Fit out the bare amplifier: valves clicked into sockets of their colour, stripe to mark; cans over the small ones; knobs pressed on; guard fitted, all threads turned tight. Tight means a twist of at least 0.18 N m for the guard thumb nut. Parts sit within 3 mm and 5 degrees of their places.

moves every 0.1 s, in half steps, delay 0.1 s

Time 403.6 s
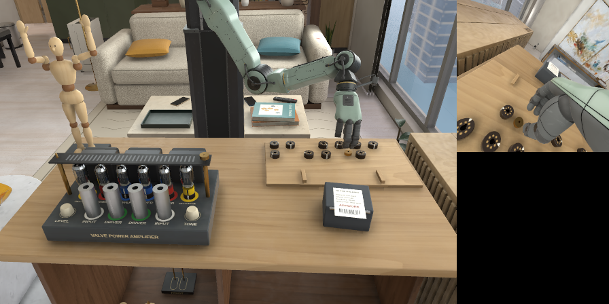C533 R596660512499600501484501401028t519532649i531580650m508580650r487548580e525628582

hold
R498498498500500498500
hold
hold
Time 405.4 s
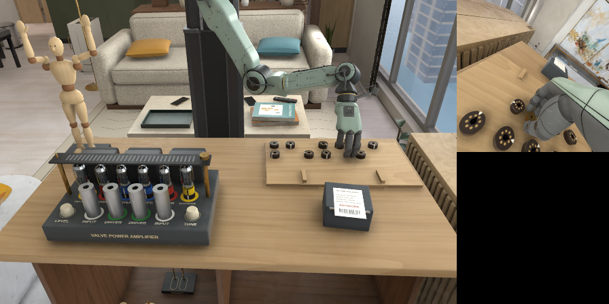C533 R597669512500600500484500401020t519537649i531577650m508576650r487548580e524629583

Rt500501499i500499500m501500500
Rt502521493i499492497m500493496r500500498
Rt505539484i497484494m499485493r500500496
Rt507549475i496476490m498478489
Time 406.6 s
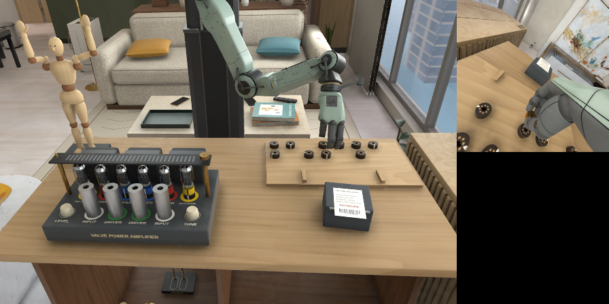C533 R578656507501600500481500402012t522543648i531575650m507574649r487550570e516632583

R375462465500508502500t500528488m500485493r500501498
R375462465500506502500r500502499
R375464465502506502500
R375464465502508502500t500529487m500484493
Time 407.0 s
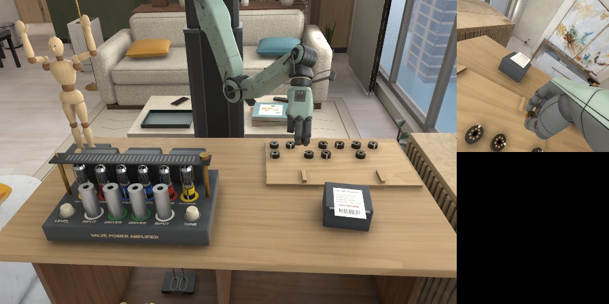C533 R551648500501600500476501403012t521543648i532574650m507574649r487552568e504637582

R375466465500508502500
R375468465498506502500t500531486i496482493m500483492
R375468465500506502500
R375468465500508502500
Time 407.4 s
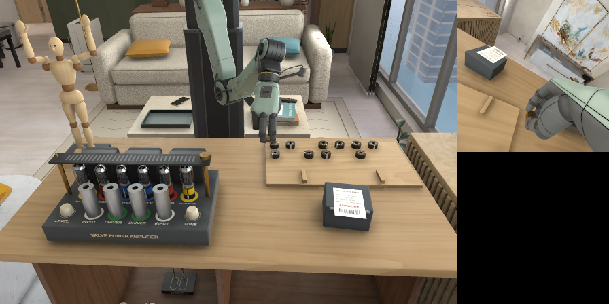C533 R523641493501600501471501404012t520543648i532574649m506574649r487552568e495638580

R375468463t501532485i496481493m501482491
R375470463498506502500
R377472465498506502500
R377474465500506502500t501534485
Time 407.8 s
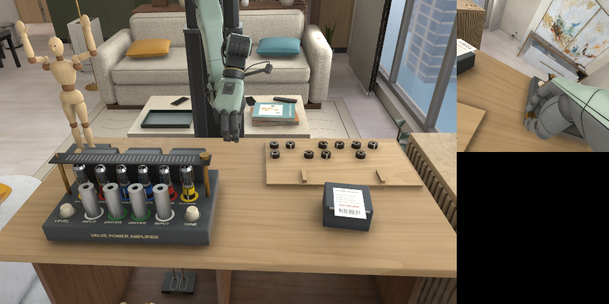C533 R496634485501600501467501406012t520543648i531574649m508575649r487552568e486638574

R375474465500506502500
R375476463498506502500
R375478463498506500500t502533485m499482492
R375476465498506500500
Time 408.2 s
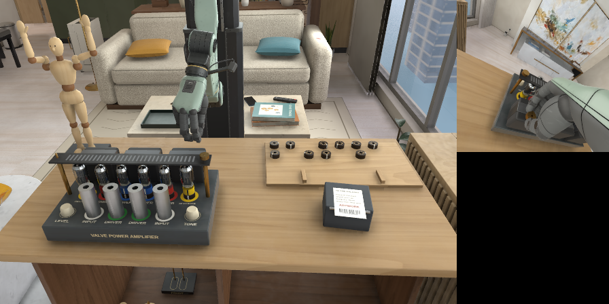C533 R468629477501600501463501407013t519542648i531573649m508575649r487552568e477635566

R375476465498506502500t502532486i497483494m499483492
R375478465498506502500
R375480463498506502500
R375480463498506502500t502531487i496484494
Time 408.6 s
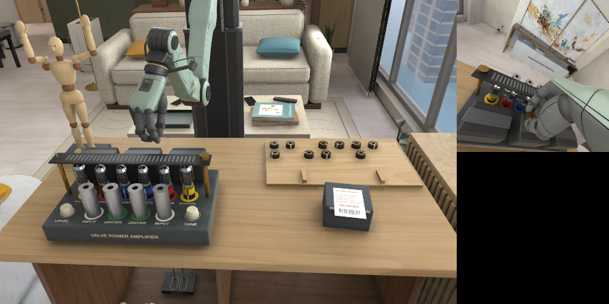C533 R440624470501600501460501409012t519542648i532573649m507574649r487552568e464629557

R375480465t502530487i496485494
R377480465498506500500t501529488m500484493
R375480463498506500500
R375482463498506502500t502530487i497484494
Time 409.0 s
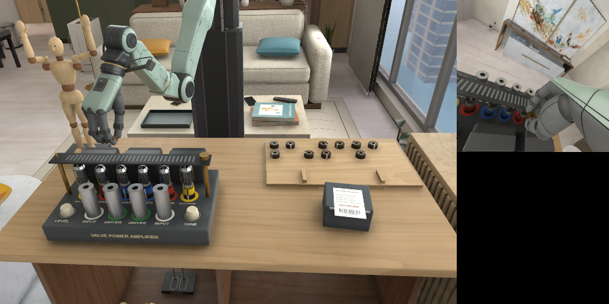C533 R412619462501600501456501410013t519542648i531573649m507574649r487552568e449621550

R377484463498506502500
R385490465498506502500
R398498469498504502500t502532486i497483493m500483491
R431514479498504502500
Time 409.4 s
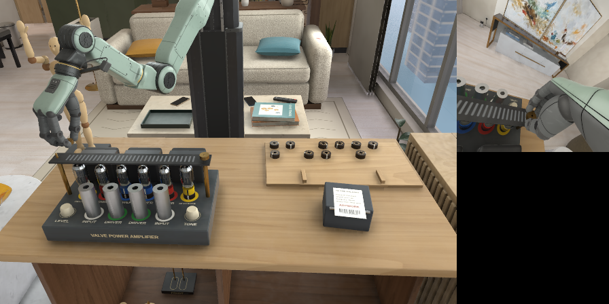C533 R385617455501600501453501412012t519542648i531573649m507574649r487552568e435609544

R465524486
R491520494t503533485m500482492
Rt503535484i496482493
R504500499m500481491
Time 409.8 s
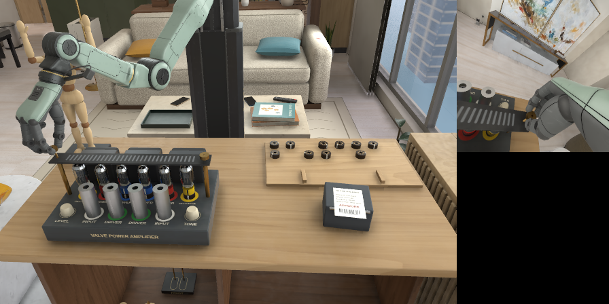C533 R378620453500600501451501413012t519542648i532573649m507574649r487552568e430605543

hold
Rt504534484
hold
Rt504533485i496483493m499482491
R502500500
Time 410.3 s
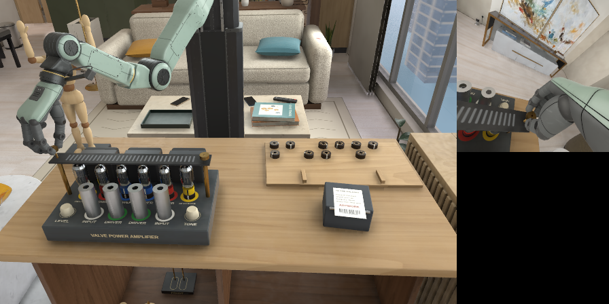C533 R378620453500600500451500413012t519542648i532573649m508575649r487552568e430606543

hold
hold
R502502502t504534485i496482493m500481492
R505506505498500500500
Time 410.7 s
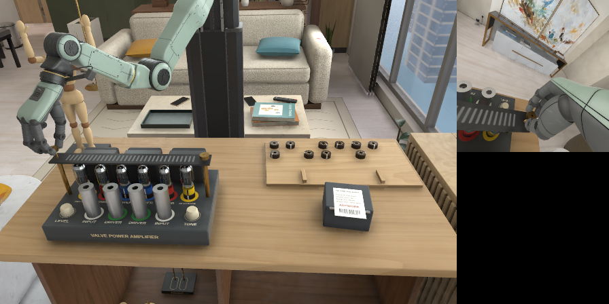C533 R378621453500600500451500413012t519542648i532573649m507574649r487552568e431606543

R505508503
R500508502
R500508500t503532486i496483493m501482491
R500510500
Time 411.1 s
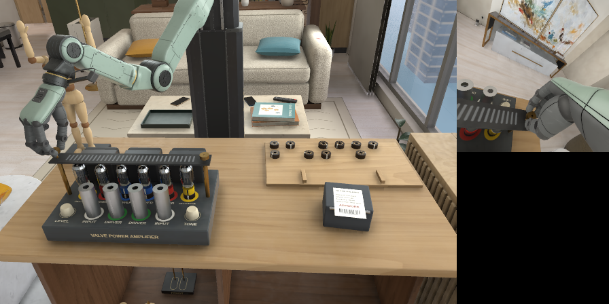C533 R379622453500600499451499413012t519542648i531573649m507574649r487552568e431607544

Rt503530487m500483492
Rm499484492
Ri497484494
Rt503531487i497483494m500483492
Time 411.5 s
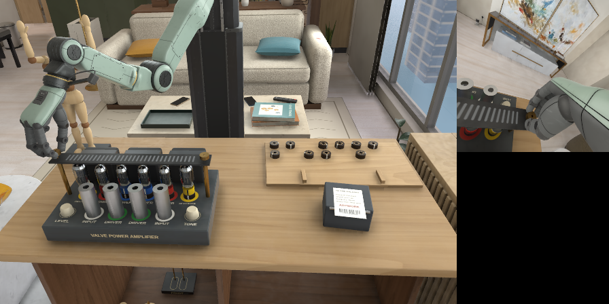C533 R379623453500600499451499413013t519542648i531573649m507574649r487552568e432608544

R500500500t503533486i497482493
hold
R500502500t501519494i498490497m500490496
R500504500t500502500i500499500m500499500
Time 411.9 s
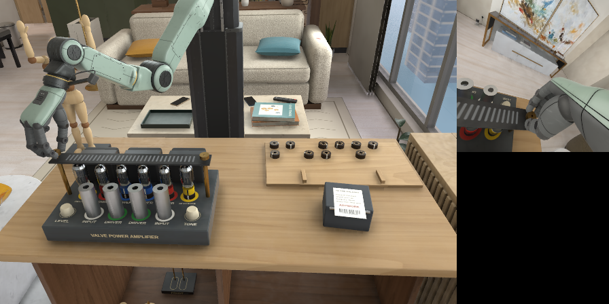C533 R379623453500600499451499413013t519542648i531573649m507574649r487552568e432608544

R502506500t500500499i500501500m500501500
Rt500500499
R500502498i499501500m500500499
R494502491t500499500i499501500m500501500
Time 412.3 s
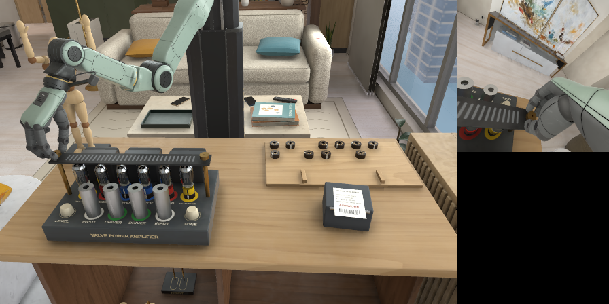C533 R379624453500600499451499413017t519539648i531575650m507576649r487552568e432608545

R496502480502500500500t500497500i500505500m500504500
R504500471t501493500i500507500m500506500r500498505
R505502462i500505500m501504500r500497508
R492502457t503499499i500501500r500497508
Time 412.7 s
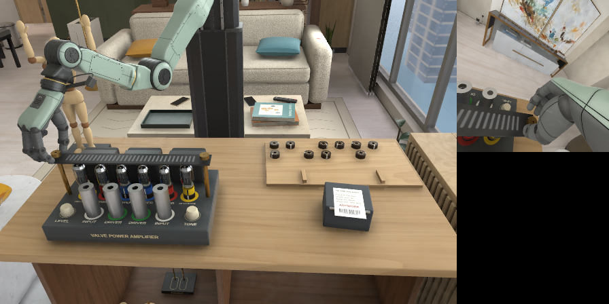C533 R379624449500600500451500413034t518528649i531581650m507581649r487551571e431605542

R478500461t502504499m501499500r500499506
R465498476t499507499r500499504
R461498499t497508499
R468500523t494506500m500500501
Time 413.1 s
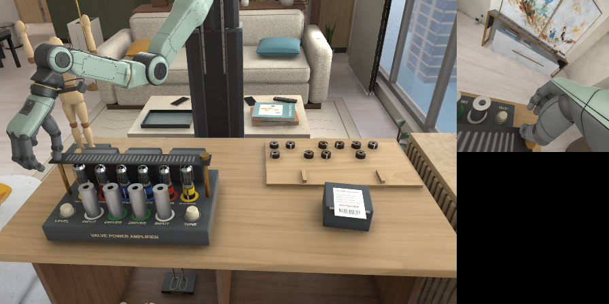C533 R375625442500600501451501413031t525530648i531581650m508580649r487548579e429598538

R481500538t492502500
R501502547t491496501
R520504541t493490502
R536504526t497484504
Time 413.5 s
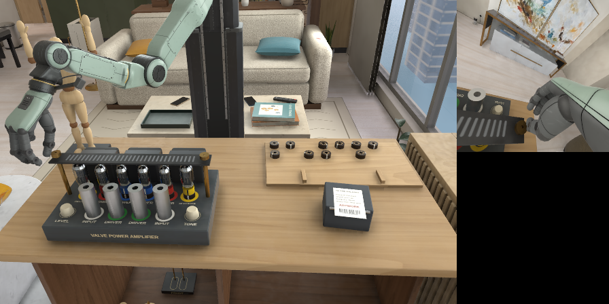C533 R372624449500600500451499413017t516545645i531580650m508581650r487548579e428602541

R540504505t501484504
R535502479t505489502
R517502464t505495501
R492500461t505500500
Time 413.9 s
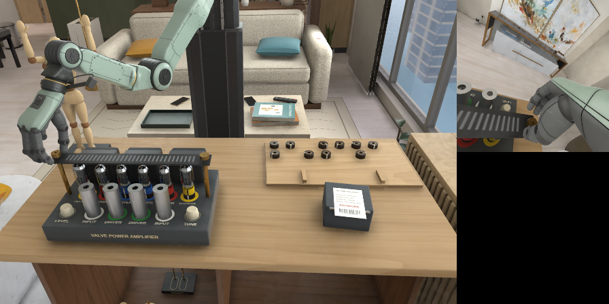C533 R379624448500600500451500413036t516525650i531580650m508581650r487548579e431605542

R474500468t503503500
R464498481t501509499
R463498499t497510498
R467500521t493510498
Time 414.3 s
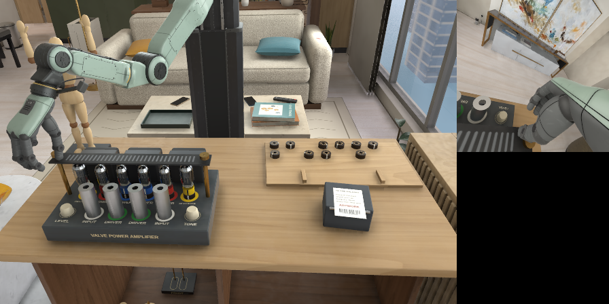C533 R375625442501600501451501413037t528524650i531580650m508581650r487548579e429598538

R477500539t489508498
R493500550t487500499
R517502546t489492501
R536504528t493485503
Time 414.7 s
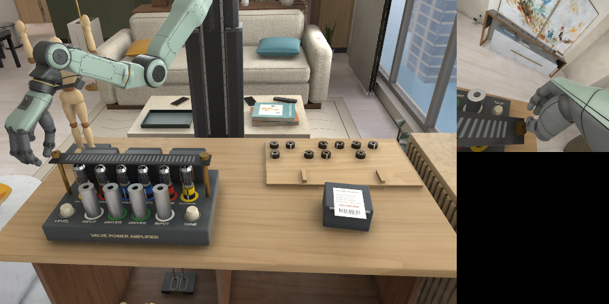C533 R372624449500600500451500413016t517545645i531580650m508581650r487548579e428601541

R542504504t499484504
R535504479t504488503
R517504464t507494502
R494502460t506499501
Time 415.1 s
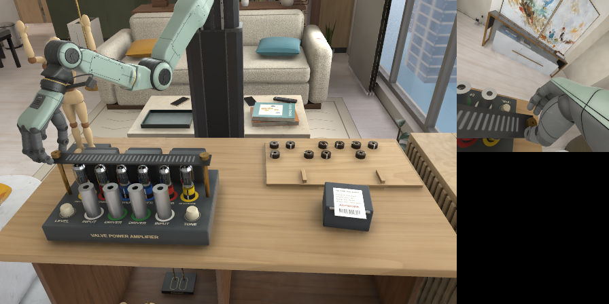C533 R379625448500600500451500413037t513524649i531580650m508581650r487548579e431605542

R477500466t506505500
R464500481t503510499
R459500500t499512499
R466500523t494511498
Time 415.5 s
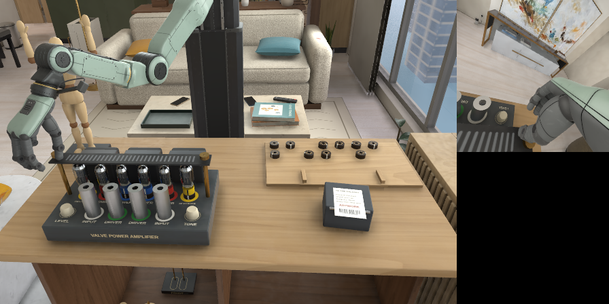C533 R375625442500600501451501413037t528525650i531580650m508581650r487548579e429599538

R477500539t489508499
R495500550t488500500
R517502546t490492501
R536504526t494486502
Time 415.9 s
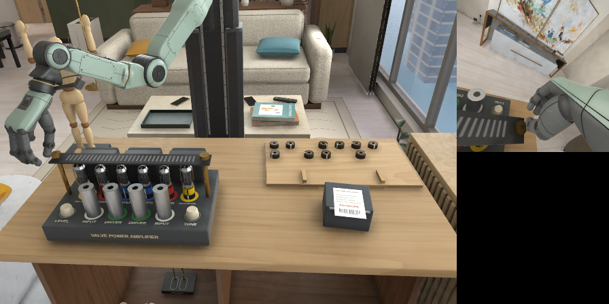C533 R372624449500600500451500413017t517545646i531580650m508581650r487548579e428601541

R543504502t499486503
R539504478t504489502
R523504463t507495502
R500502457t508500501
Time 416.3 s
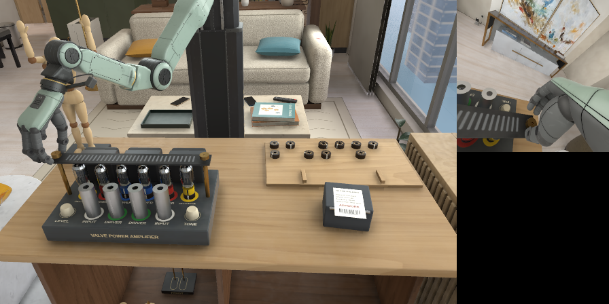C533 R379624448500600500451500413037t513525649i531580650m508581650r487548579e431605542

R479500465t506505500
R460498483t503508499
R456498504t500508499
R463500528t496507499
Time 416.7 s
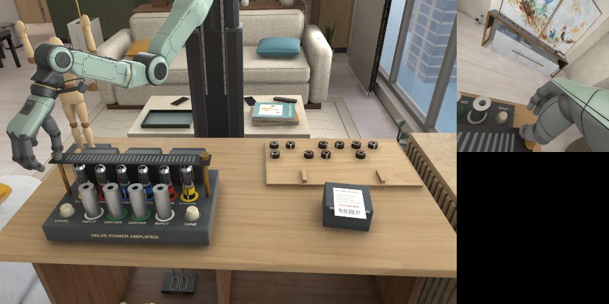C533 R375625442500600501451501413033t526528649i531580650m508581650r487548579e429598538

R477500541t493503499
R499502547t492497500
R522504541t493491501
R539502525t496486503
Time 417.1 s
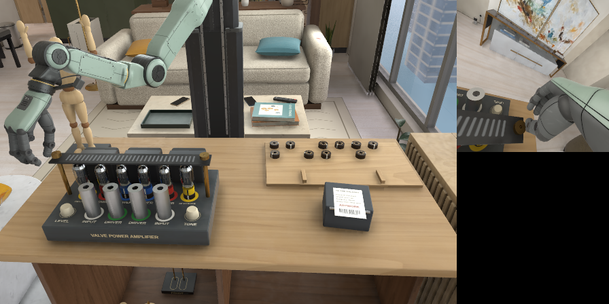C533 R371624449500600500451500413019t518543646i531580650m508581650r487548579e428601541

R545504501t500486503
R539506478t505490502
R525506462t507496501
R500502459t505500500
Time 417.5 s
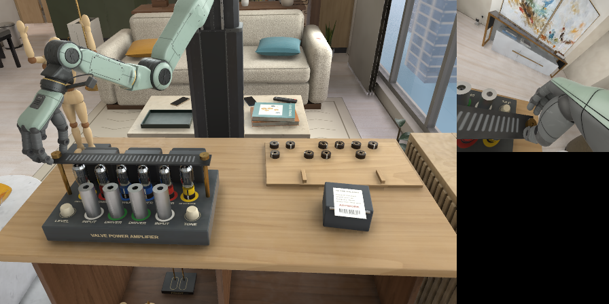C533 R379625448500600500451500413036t516525649i531580650m508581650r487548579e431605542

R475498468t503503500
R460498485t501505500
R458500506t498506500
R463500528t494505499
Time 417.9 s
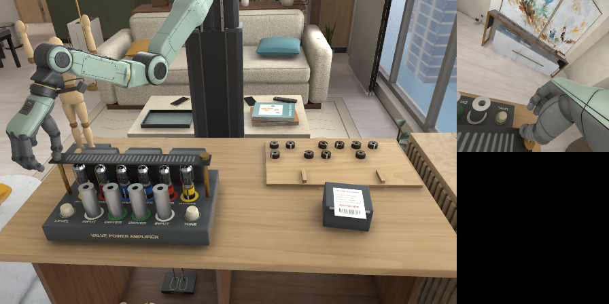C533 R375625442500600501451501413032t526529649i531580650m508581650r487548579e429598537

R476500543t492502499
R499502549t492496500
R522502541t495492501
R541502523t498490502
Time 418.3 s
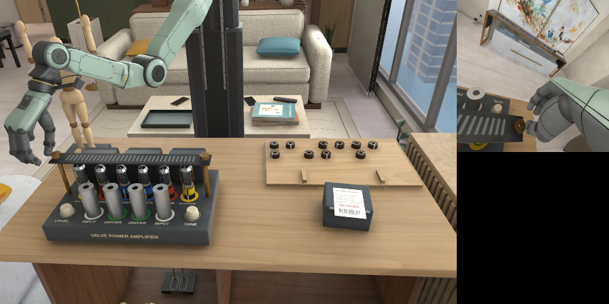C533 R371624450500600500451500413023t516538647i531580650m508581650r487548579e427602541

R543504510t503497501i500498500m500497499
R526504507t505504500i500499500
R510504508t505519495i499493498m500492497r500501498
R502506508t505532489i498486496m499486495r500500496
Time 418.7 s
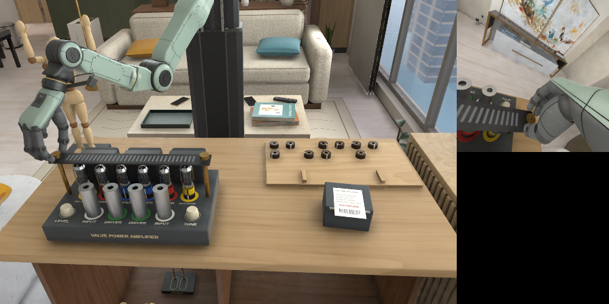C533 R378625452499600500451500413025t518534648i531579649m508578649r487548579e431607544

Rt505535486i498485495m499485494
Rt504525491i499490497m499490496r500500497
R500504498t502519494i499492498m500492497r500500497
Rt501514496i499495499m500495498r500500497
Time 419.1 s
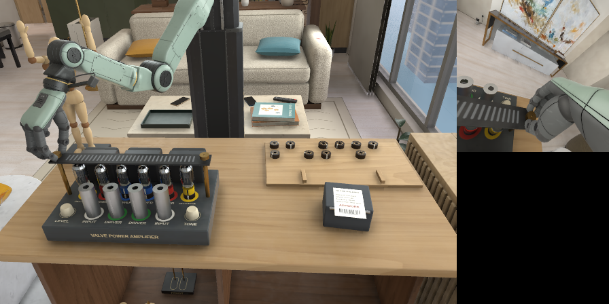C533 R378625453500600500451500413015t520541647i531575648m507574648r487548575e432608545

Rt500508498i499498500m501498500r500501497
R500502498t500505499i499499500m500499500r500500499
R499498496t500501500i500499500m500499500r500500502
R499498496t501510498i500497500m500497500r500500507
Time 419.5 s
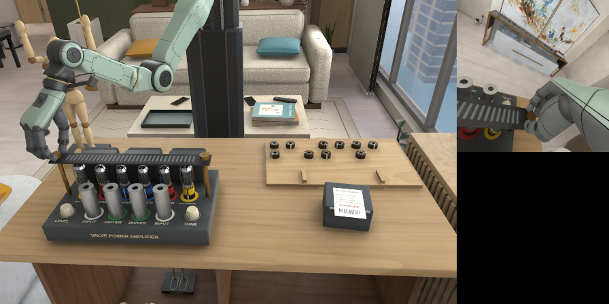C533 R378625453500600500451500413017t520539648i530576649m508574648r487549572e432608544

Rt503525491i499491497m500491496r500500503
Rt505539483i498485494m499485493r500501498
hold
Ri497486495m500485493r500500497
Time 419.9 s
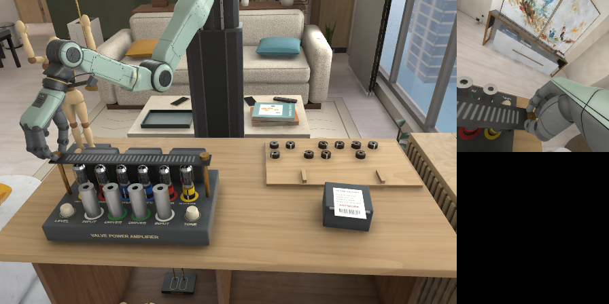C533 R378625453500600500451500413013t520540648i531573648m507573648r487549574e431607544

Rr500501497
Rr500501497
Ri498486495r500501497
hold
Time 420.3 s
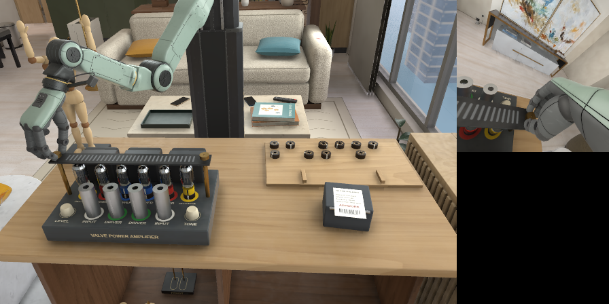C533 R378625453500600500451500413013t521541648i530573649m508573648r487550570e431607544

R499498496498508500500r500501498
R499498496498522500500
R499498496500532500500
R499498496500538500500
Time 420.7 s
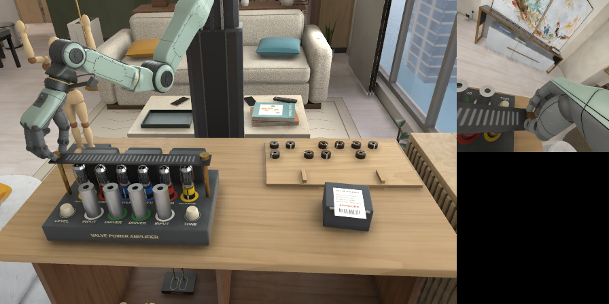C533 R378625453500600500442500418013t521541648i531573649m508573648r487551568e433608544

R499498496500538500500
R499498496500538502500
R499498496500538502500
R500498498498538500500
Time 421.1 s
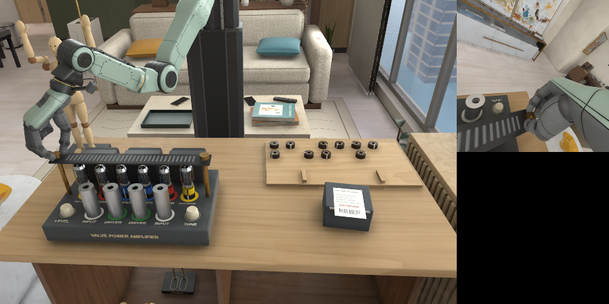C533 R378625453500600500422500438013t521541648i531573649m508573648r487551568e436608541

R498498498498538500500t503536483
R498498498500538502500
R498498498500538502500
R498498498500540500500
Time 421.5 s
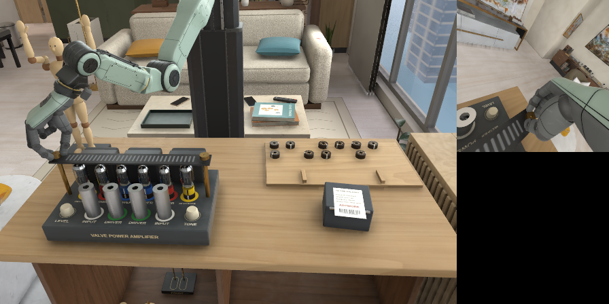C533 R379625453500600500407500462013t520541647i531573649m508573648r487551568e439606538

R498498498500540500500
R498498498500538500500
R498498500500538500500
R496498501500538500500
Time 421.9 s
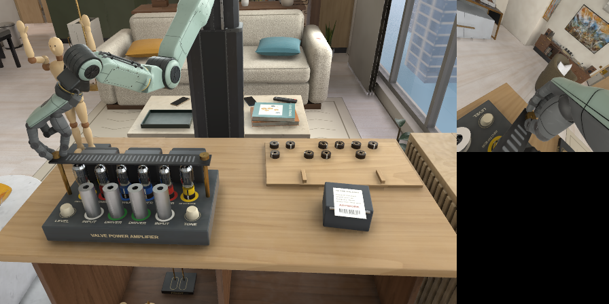C533 R379625452500600500400500490013t520541647i531573649m508574648r487551568e441601533

R496498501500538500500t503533485i497487495m499485493
R496498501500538500500t503534485
R496498503502532500500t503535484i497486495m499484493
hold
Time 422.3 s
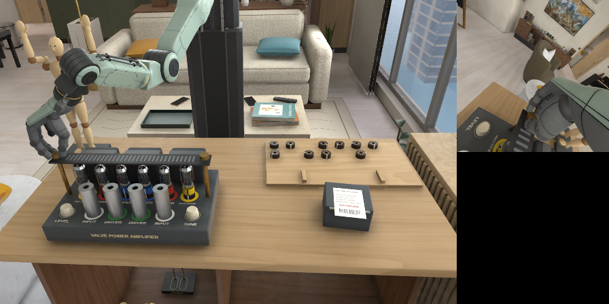C533 R379625452500600500402500518013t519541647i531573649m507574648r487551568e441593528

R497498505500506502500
R497498505
hold
R497498505500498498500t502520493i499492498m500491496
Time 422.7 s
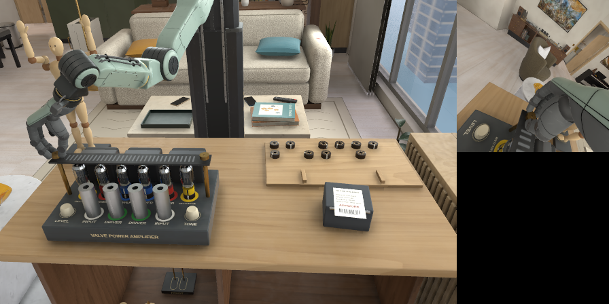C533 R379625452499600500403499522013t519541647i531573649m507574649r487551568e441591526

R497498505500496498500t500502500i500499500m500499500
R497498505500492500500t500499500i500501500m500501500
R497498505500486500500
R498496502500478500500t500501499i500501500m500501500
